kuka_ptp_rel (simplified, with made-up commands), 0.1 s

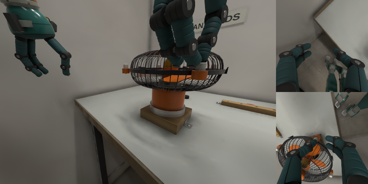R joints 132 42 -74 122 107 -94 -27, 339 -13 180, 14 -12 -98, -70 69 -18, 23, tips 0 -23 147, 12 17 146, -12 17 146. L joints 107 110 -73 134 -87 80 -24, 406 358 149, 26 10 -96, 27 -96 -2, 58, tips 0 38 146, 12 -37 147, -12 -37 146. Torso joints 408. Base. Head 15 16. Camera 190 24 163, 93 25 -27, 26 -97 0

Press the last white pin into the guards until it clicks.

R: PTP_REL {A1 -0.20, A2 -0.16, A3 -0.17, A4 0.13, A5 -0.28, A6 0.16, A7 0.20}
R: GRIP(8.1)
R: SET_thumb({thumb_x 0.0, thumb_y 1.6, thumb_z 0.2})
L: PTP_REL {A1 -0.02, A2 -0.06, A3 -0.02, A4 -0.08, A5 -0.02, A6 -0.01, A7 -0.03}
L: GRIP(58.6)
